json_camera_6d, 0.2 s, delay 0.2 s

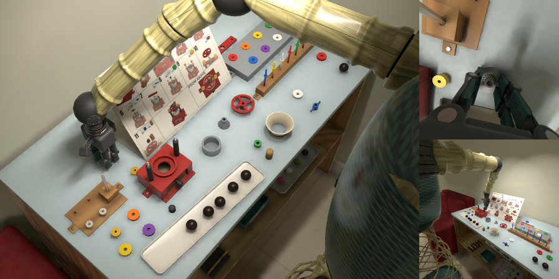R -307 50 1463, 0 57 82, -77 -53 36, 32. Base. Camera 2062, 0 -56 -83
{"arm": {"position": [-0.307, 0.050, 1.463], "rotation": [-0.639, 0.634, -0.435, -0.769, -0.527, 0.361], "gripper": 0.032}, "base": [0.000, 0.000, 0.000]}

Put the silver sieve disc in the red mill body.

{"arm": {"position": [-0.307, 0.050, 1.464], "rotation": [-0.639, 0.633, -0.436, -0.769, -0.526, 0.364], "gripper": 0.000}, "base": [0.000, 0.000, 0.000]}
